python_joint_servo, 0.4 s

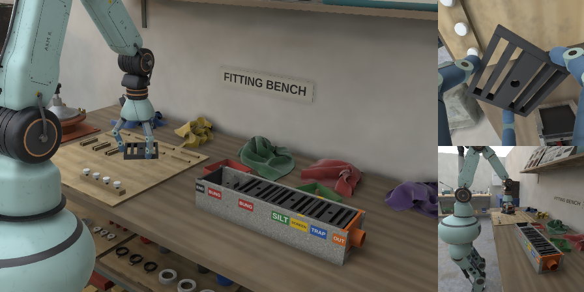R joints -5 9 130 0 36 50, 346 34 135, -1 1 -100, 70 -71 -2, 94, tips 0 -48 147, 53 26 147, -53 26 147. Torso joints 305. Base. Camera -472 -834 616, 76 54 -37, 59 -81 2
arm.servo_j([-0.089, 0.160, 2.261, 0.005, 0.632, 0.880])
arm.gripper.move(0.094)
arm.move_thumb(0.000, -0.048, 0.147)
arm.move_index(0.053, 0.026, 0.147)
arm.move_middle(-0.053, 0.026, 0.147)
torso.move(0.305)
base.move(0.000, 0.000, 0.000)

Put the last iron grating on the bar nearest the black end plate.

arm.servo_j([0.179, 0.205, 2.156, 0.029, 0.687, 0.952])
arm.gripper.move(0.079)
arm.move_thumb(0.000, -0.034, 0.145)
arm.move_index(-0.006, 0.013, 0.129)
arm.move_middle(0.006, 0.014, 0.129)
